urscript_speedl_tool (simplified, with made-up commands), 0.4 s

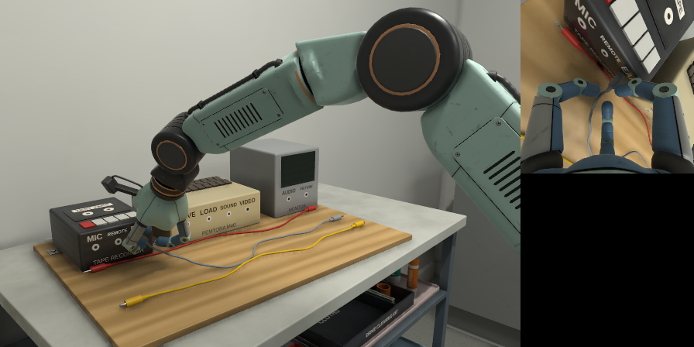R -206 319 782, -36 81 46, 53 -23 82, 24, tips 0 -20 133, 17 10 133, -17 10 132. Base. Camera 1256, 0 24 97, 100 0 0

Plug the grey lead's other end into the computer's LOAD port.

speedl(in_tool([-0.039, 0.044, -0.109, -0.08, -0.05, 0.18]), a=5)
rq_move(216)
set_thumb([0.000, 0.002, -0.001])
set_index([-0.008, -0.005, -0.004])
set_middle([0.000, 0.000, 0.000])
set_base([0.000, 0.000, 0.000])
